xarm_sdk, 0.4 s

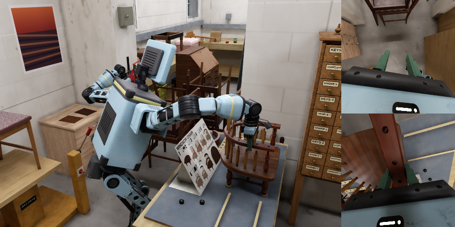R 473 -579 1069, 5 -4 -100, -77 -64 -2, 37. L 183 601 1065, 33 13 -94, 37 -93 0, 46. Base. Camera -353 -1500 1755, 36 85 -39, 91 -40 -2
right.set_servo_cartesian([473.1, -578.6, 1068.8, -179.1, -3.8, -50.3])
right.set_gripper_position(283)
left.set_servo_cartesian([183.2, 600.8, 1065.2, 180.0, -20.7, 21.5])
left.set_gripper_position(353)
base.move(0.0, 0.0, 0.0)

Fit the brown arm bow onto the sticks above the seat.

right.set_servo_cartesian([473.3, -578.2, 1059.2, -178.5, -3.6, -50.3])
right.set_gripper_position(206)
left.set_servo_cartesian([183.1, 600.9, 1065.1, 180.0, -20.7, 21.5])
